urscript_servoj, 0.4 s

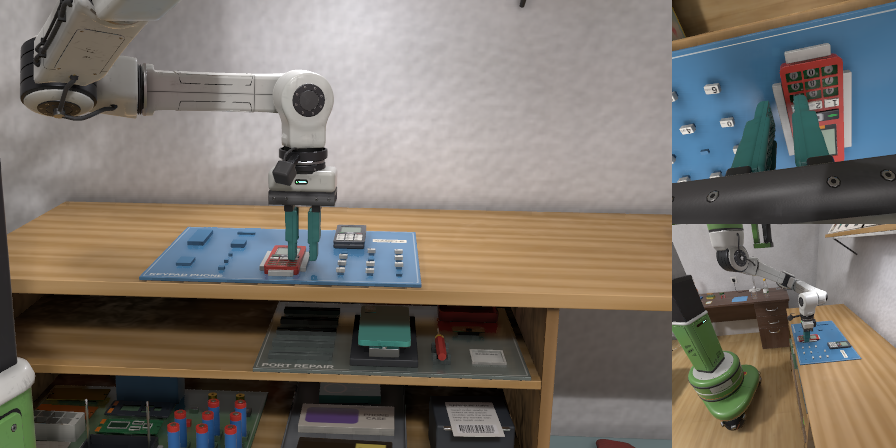R joints -63 66 105 115 -62 -88 -71, 674 -5 32, 0 0 -100, -27 96 0, 20. Torso joints 447. Base. Camera -453 -466 366, 91 33 -23, 34 -94 1
servoj([-1.1033, 1.1486, 1.8300, 2.0024, -1.0777, -1.5306, -1.2419])
rq_move(201)
set_torso([0.447])
set_base([0.000, 0.000, 0.0000])

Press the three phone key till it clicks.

servoj([-1.0807, 1.1494, 1.8074, 2.0058, -1.0915, -1.5491, -1.2580])
